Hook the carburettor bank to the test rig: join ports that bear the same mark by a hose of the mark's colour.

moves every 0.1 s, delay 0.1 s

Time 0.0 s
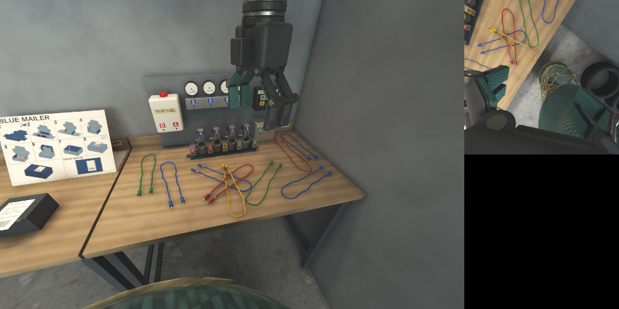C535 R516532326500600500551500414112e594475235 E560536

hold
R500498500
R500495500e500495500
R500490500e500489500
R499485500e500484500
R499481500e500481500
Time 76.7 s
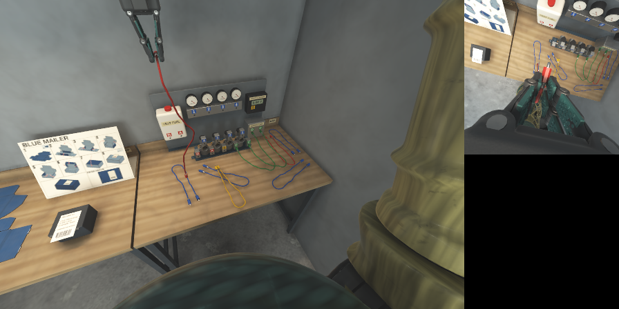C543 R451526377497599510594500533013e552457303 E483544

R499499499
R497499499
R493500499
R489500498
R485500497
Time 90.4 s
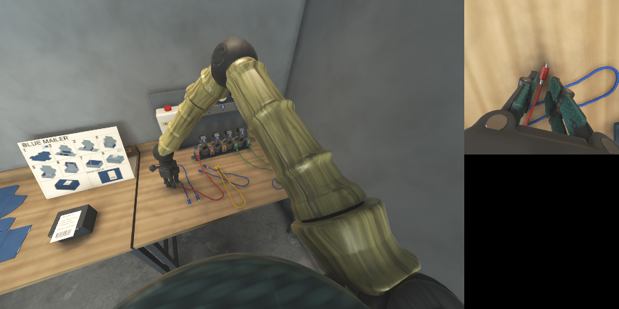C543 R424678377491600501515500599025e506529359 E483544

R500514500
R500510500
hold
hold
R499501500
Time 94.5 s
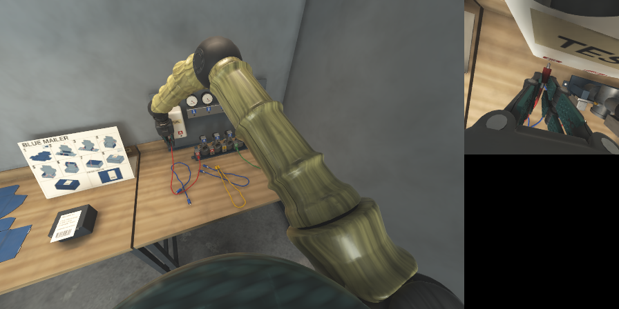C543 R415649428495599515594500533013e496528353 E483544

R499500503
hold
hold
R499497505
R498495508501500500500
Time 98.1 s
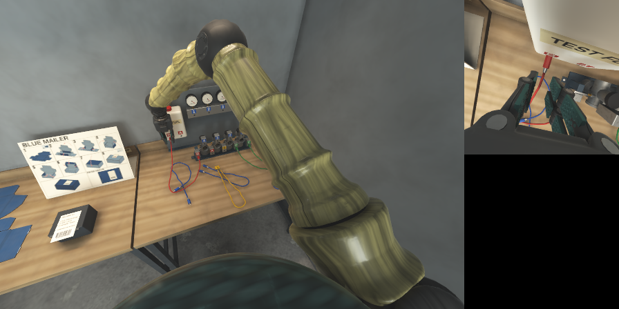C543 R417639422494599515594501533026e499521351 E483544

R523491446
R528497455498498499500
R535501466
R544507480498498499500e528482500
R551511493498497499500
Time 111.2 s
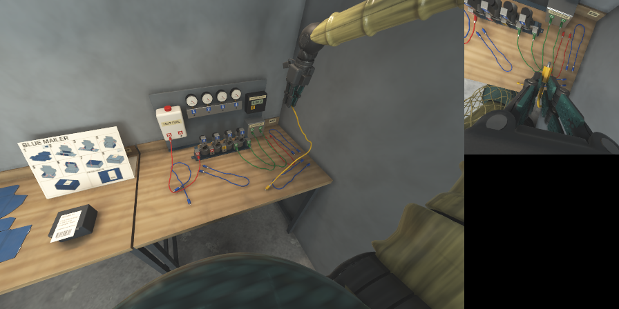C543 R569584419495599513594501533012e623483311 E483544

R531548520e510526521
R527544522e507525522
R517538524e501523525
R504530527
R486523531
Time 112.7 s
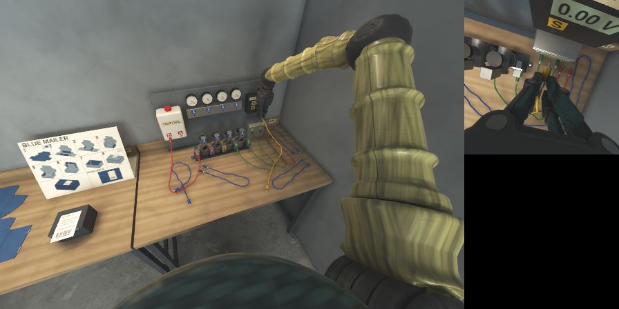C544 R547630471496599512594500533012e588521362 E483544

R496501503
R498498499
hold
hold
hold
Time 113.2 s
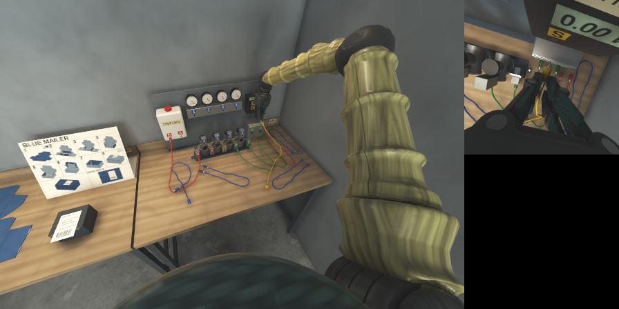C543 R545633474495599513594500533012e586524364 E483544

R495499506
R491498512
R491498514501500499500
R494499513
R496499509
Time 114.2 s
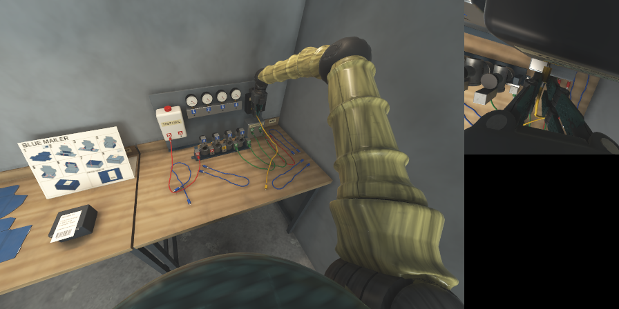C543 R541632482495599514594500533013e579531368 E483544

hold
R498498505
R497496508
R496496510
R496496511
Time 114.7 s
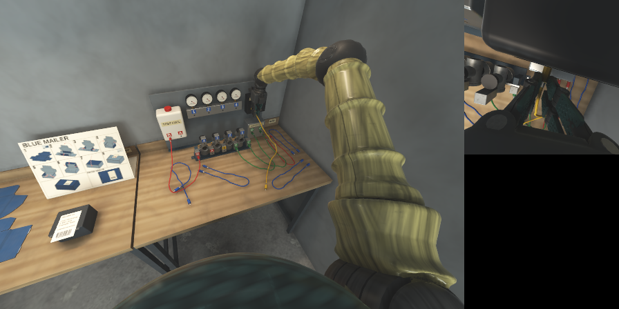C543 R541632484496599512594500534013e577532369 E483544

R496496509
hold
hold
R499498503502501500500
R501499499501500500500
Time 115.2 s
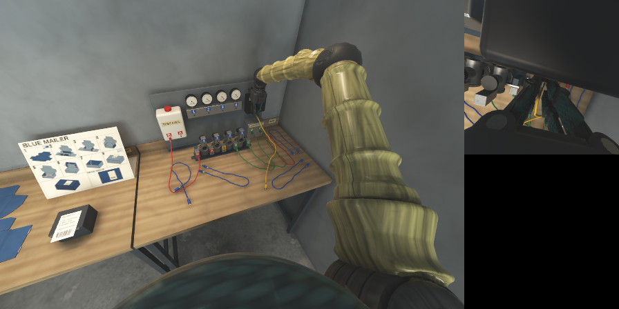C543 R540632485496599512594500534013e576534370 E483544

R501500498
R500499498500500500500
hold
hold
R499500499500500500513
R499500500
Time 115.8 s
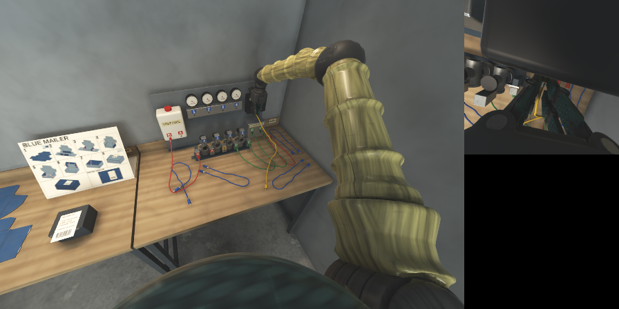C544 R541632484496599512594500533012e577532369 E483544

hold
hold
hold
hold
hold
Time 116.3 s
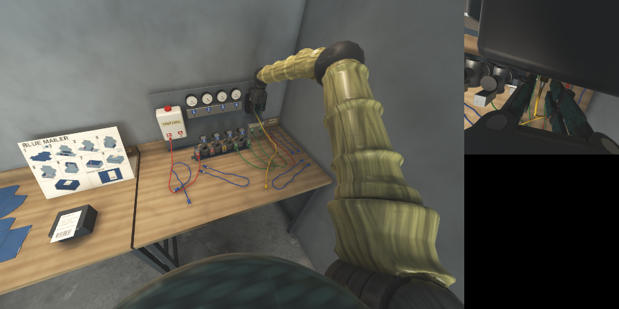C543 R541632484496599512594500533026e576533369 E483544

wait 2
R500485497501500500528
R501471494e509482491
R504468486500500500500
R507476477499499500500
R511486465500492500500
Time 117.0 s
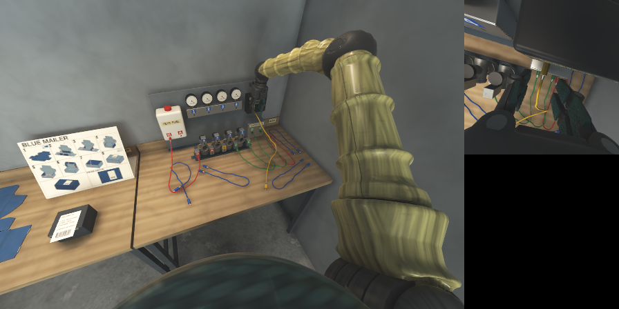C543 R542623481496599513594500533055e580525366 E483544

R516495452499483500500
R520499442499473500500e555478470
R520501438499464500500e561487469
R516505438499458499500e559496470
R512509441498456499500e553505474
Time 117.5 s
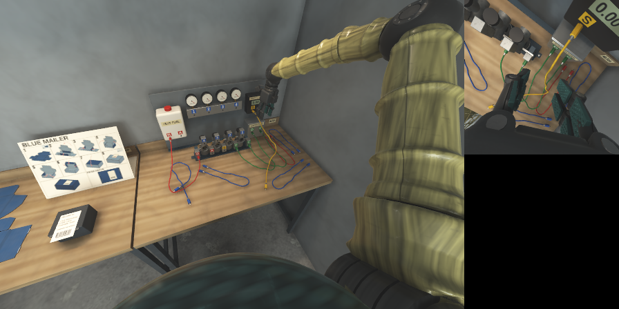C543 R551620455492599511574499567054e604512351 E483544

R507514444498456499500e546511478
R504517447498456499500e540515483
R501520449499455499500e533517487
R498523452499455499500e527518490
R495525452499455499500e522519493
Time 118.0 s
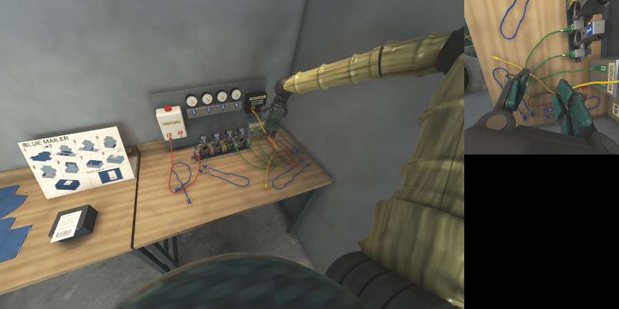C543 R555628425489599502500498600054e628517339 E483544

R494527452499455499500e518517495
R495529453499456499500e515517497
R495532454499456499500e511517500
R495539455500457499500e506518504
R496546460500459500500
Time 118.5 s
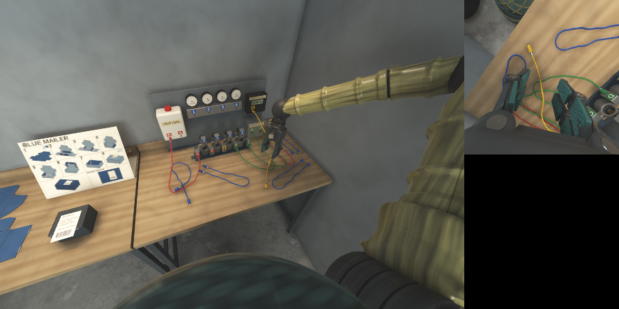C543 R553643399494600494425500566054e638526337 E483544

R497552470500464500500
R497554479500471500500e487521520
R498546488500482500500e488520518
R500534494500492500500e491514513
R500518497e495508507
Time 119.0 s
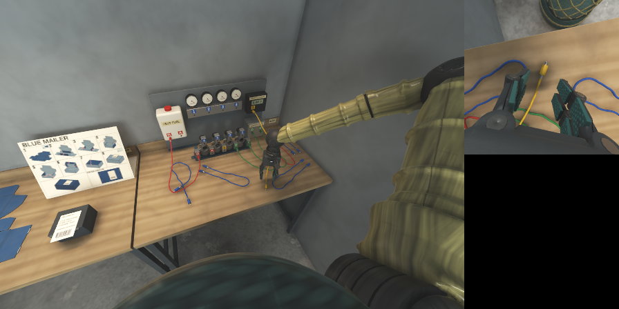C544 R551670384499600492401500512054e634536345 E483544

hold
hold
hold
R500503501500503500474
R501506502500506500500
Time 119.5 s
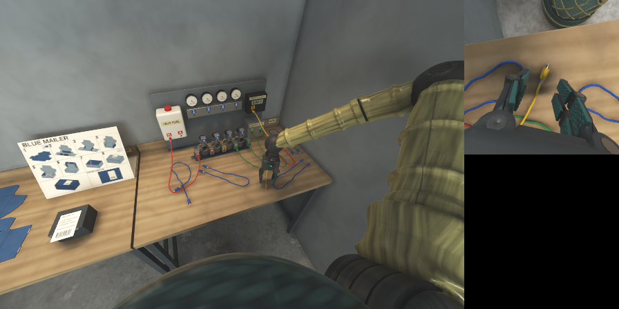C543 R551675383499600492400500510054e633538347 E483544

R501508502500507500500
R500508502500507500500
R500511501
R500514500
R499513500
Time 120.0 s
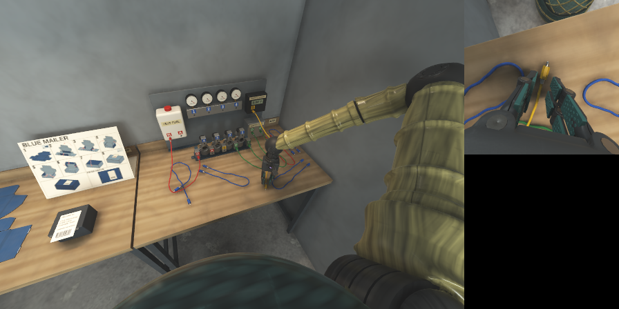C543 R552679385498600492402500520028e631540349 E483544

R499509500
Re501505501
R500502499
hold
hold
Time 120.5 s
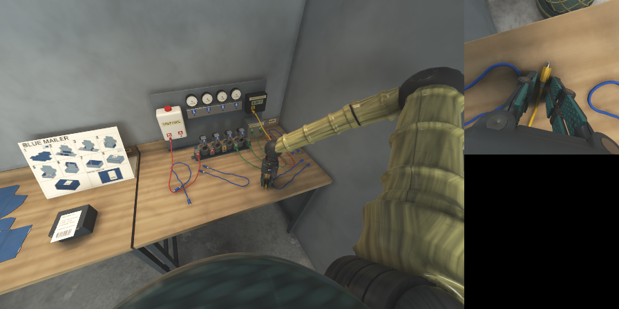C543 R552684385498600492402500520028e630543350 E483544

R500502499499500500490
R500502499499500500490
R500502499499500500490
R500502500499500500483
hold
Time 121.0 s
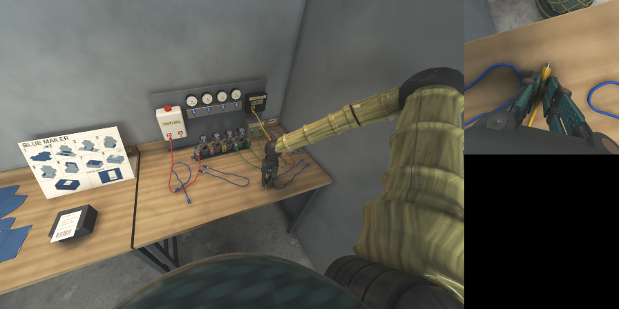C543 R552684385498600492402500520017e630543350 E483544

hold
hold
hold
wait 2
R500486500500502500500
R499469500500507500500
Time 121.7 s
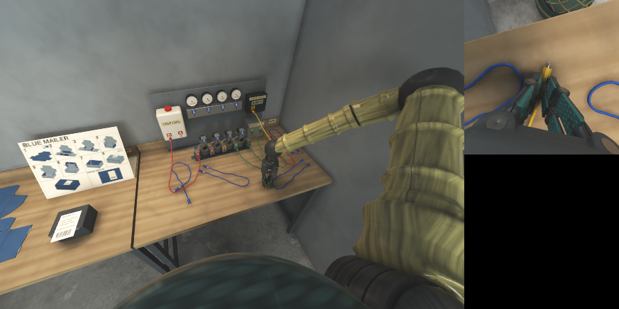C543 R552683385498600491402500520013e630543350 E483544

R495455502500521500500e512479483
R490450504499535500500e509478484
R483454510499543500500e498477491
R476465514499545500500e487477500
R472475517499545500500e477478507
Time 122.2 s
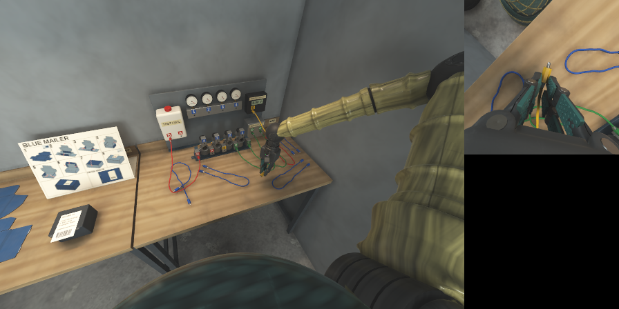C543 R546660388493600494428499569013e634532343 E483544

R470481518499545500500e472478510
R469487518500546501500e467479512
R468491518501546501500e463478513
R468494519501546501500e457478514
R467497520501546501500e451478514
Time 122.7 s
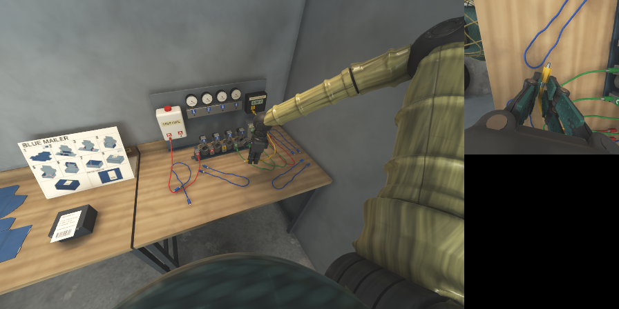C543 R529652398489599501507500600013e618520348 E483544

R466499520501545501500
R465503520501546501500
R464512520501546500500e428486515
R463521522501544500500e424497517
R465534527501535501500
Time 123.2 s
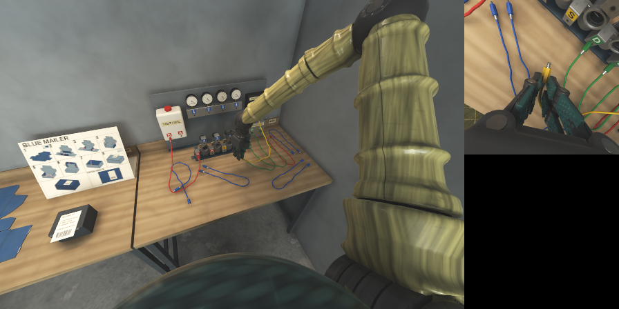C543 R510655409493599509581500559013e585509357 E483544

R470542529501523501500
R480539526501512500500
R490529520
R497515511
R500504503
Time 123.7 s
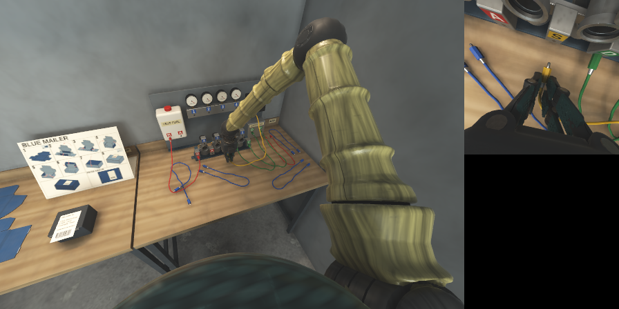C544 R499674422496599512595500532013e558521366 E483544

hold
hold
R497500505
R494500511499499500500
R493500513e505513505
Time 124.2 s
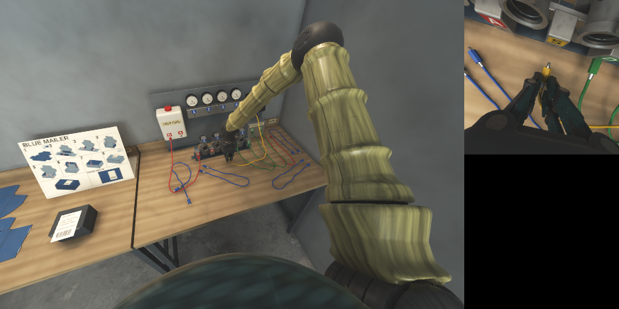C543 R498674424496599512594500533013e558523367 E483544

R494500512
R496500510
R497499508
R497499507
R498500505
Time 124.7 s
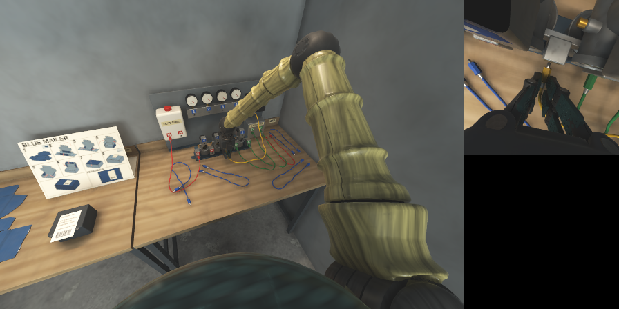C543 R495674430496599511594500534013e559528369 E483544

R498500504
hold
hold
hold
R498498506
R497496508
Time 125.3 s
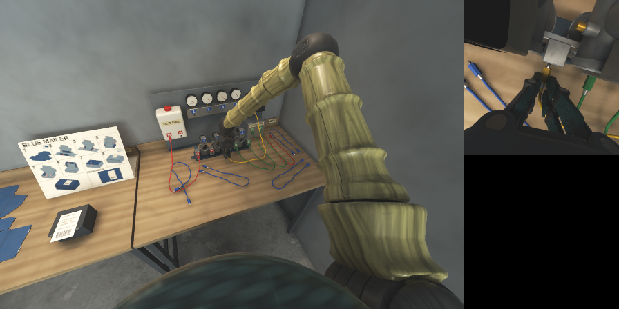C543 R495674430496599511594500534013e558528370 E483544

R496496510
R496496511
R496496511
R496497510504501502500
hold
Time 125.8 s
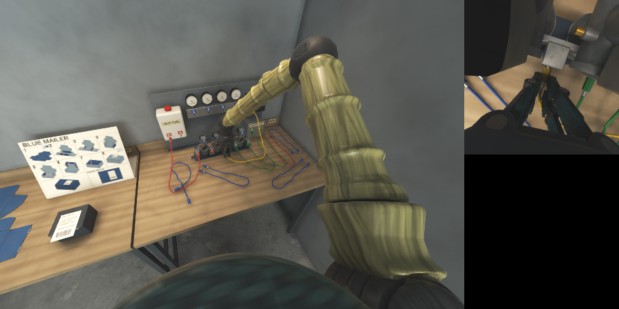C543 R494673431497600508594500534013e559530371 E483544

hold
R496496512
R496495513
hold
hold
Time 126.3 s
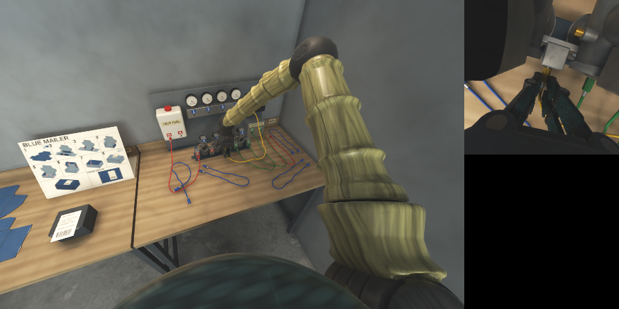C543 R494673431497600508594500533013e559530371 E483544

hold
R495494513
R495493513506500502500
hold
R496492511
hold
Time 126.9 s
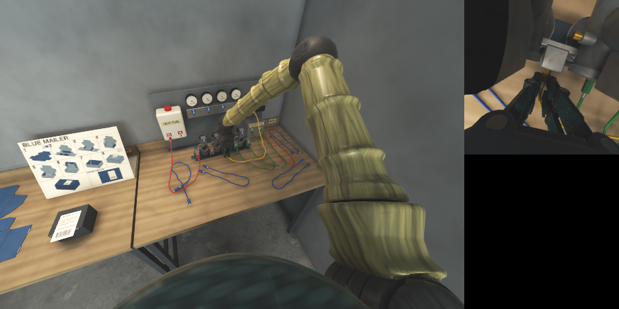C543 R494673432497600509594500534013e558530370 E483544

hold
R498496504503500501500
R500498499502500501500
R500499498
R500499498501500500500
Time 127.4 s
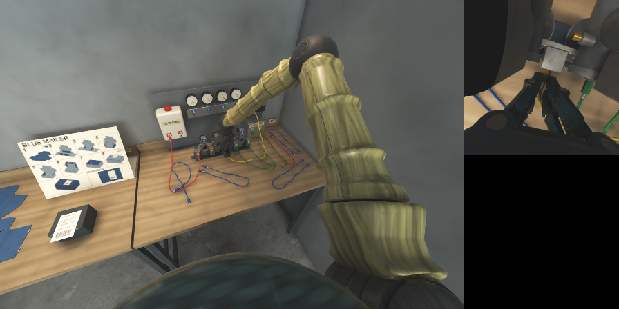C544 R495673431496599510594500534013e559529369 E483544

hold
hold
R499499499500500500513
R499499500501500501500
hold
R500500500
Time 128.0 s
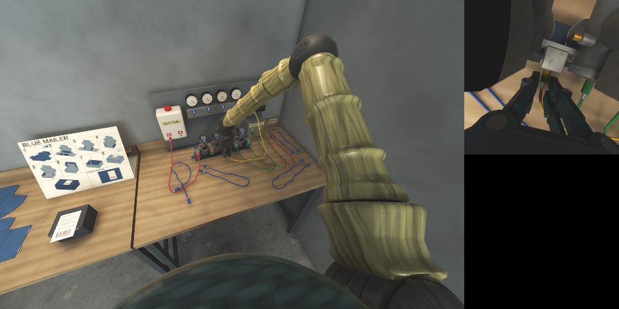C543 R494673432495599511594501534027e558529369 E483544

hold
hold
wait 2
R501484497500500500528e507490496
R502468493e513478491
R505452485500498500500e519465484
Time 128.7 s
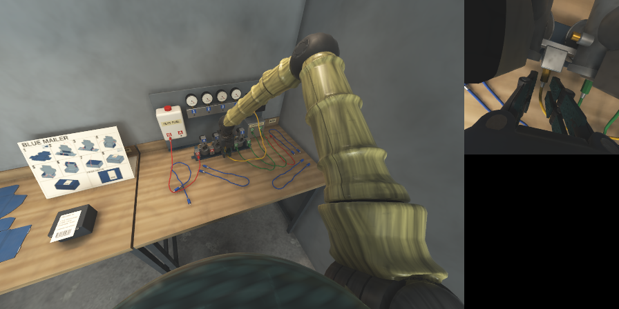C544 R495671431495599511594501534030e560527368 E483544

R506446476500495499500e523459479
R501452473500490499500e522465480
R493466475499485499500e516478486
R476486479498481499500e500495497
R459504483498477499500e485511508
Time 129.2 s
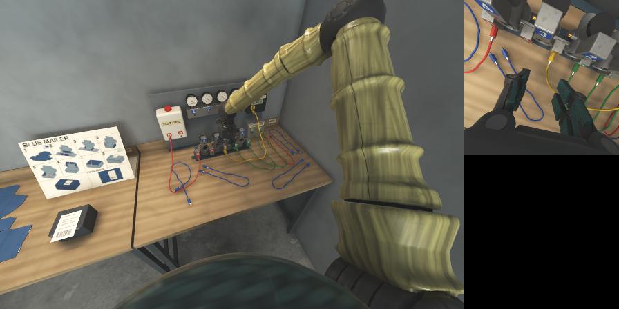C543 R495647420494599511588500547054e570510360 E483544

R448521487499473499500e474526516
R447533491499471499500e469536520
R458543493499473499500e471541520
R471548495500478500500e475541518
R484545497500487500500e482534513
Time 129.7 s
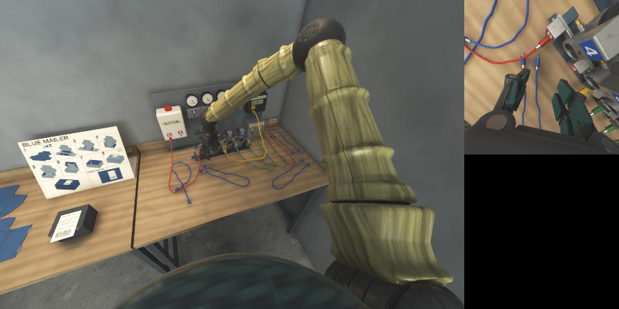C543 R471659413493600505556500583054e557524367 E483544

R492535499501494500500e488526509
R497520499e494513504
Re498503501
hold
hold
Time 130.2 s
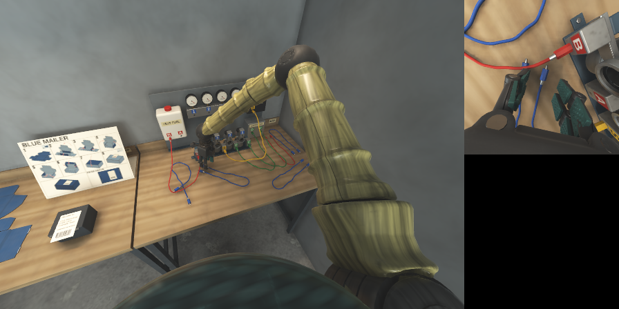C543 R466675412493600505545499590054e550535371 E483544

hold
R502504500499499500474
R504507500
R504509500500498501500
R503509500
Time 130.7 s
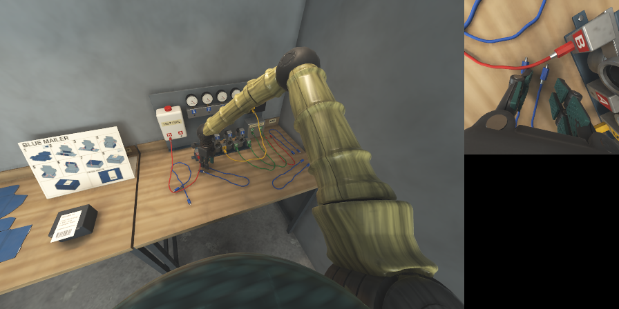C543 R467676412492600504544500590033e551537372 E483544

R502512499500499500500
R501514500
R500514500
R500510500
R500504500
